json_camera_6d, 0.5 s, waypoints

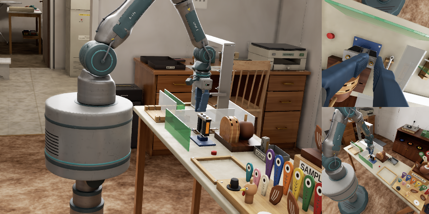R 170 10 1962, -7 96 26, -32 -27 91, 17. Base. Camera 658, 7 -96 -26
{"arm": {"position": [0.170, 0.010, 1.962], "rotation": [-0.946, 0.022, -0.324, -0.317, -0.271, 0.909], "gripper": 0.017}, "base": [0.000, 0.000, 0.000]}

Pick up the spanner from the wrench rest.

{"arm": {"position": [0.188, -0.011, 2.026], "rotation": [-0.876, 0.133, -0.463, -0.481, -0.301, 0.824], "gripper": 0.023}, "base": [0.000, 0.000, -0.001]}
